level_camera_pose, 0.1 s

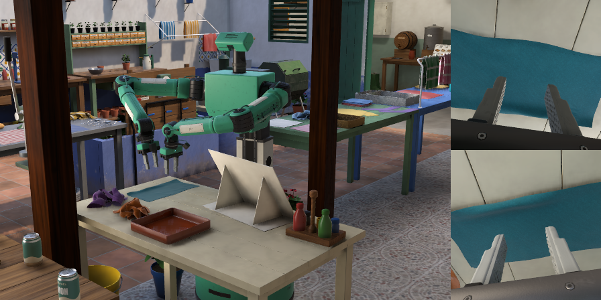R -376 771 2828, 16 98 -13, 68 -1 73, 46. L -271 771 2743, -4 100 5, -68 1 -74, 46. Base. Camera 887, 0 24 97, 100 1 0
R406693957516598487568499573046 L432693936496600505432501426046 B500500500

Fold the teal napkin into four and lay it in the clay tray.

R407698957 L432698935
